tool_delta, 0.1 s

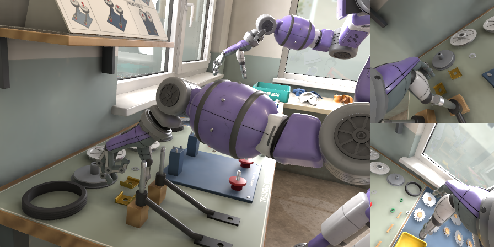R 186 115 1170, 0 100 0, -94 0 33, 96, tips 15 -12 123, 21 106 124, 4 106 125, -13 107 122. L -95 298 574, 0 100 1, 97 0 -26, 55, tips 15 -12 125, 24 -81 126, 6 -82 125, -10 -40 66. Base. Camera 349, 3 27 96, 99 -10 0

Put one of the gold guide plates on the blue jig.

R500500500 L500500517500499498499t500500500i500500500m500500500r500500500 B500500500
